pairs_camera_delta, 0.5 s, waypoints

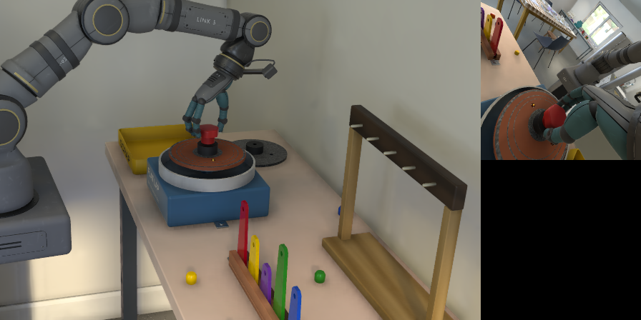R -64 -62 1597, -5 92 40, -80 20 -57, 43, tips 13 11 105, 18 67 106, 3 68 106. Base. Camera 742, 5 -92 -40

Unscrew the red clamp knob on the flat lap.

position x=+0 y=+0 z=+0 rotation rx=+1.7 ry=-24.1 rz=-10.5 grip=-19 thumb thumb_x=-1 thumb_y=+7 thumb_z=-1 index index_x=-1 index_y=-6 index_z=-1 middle middle_x=+0 middle_y=-6 middle_z=+0 | base forward=+0 left=+0 turn_left=+0.0
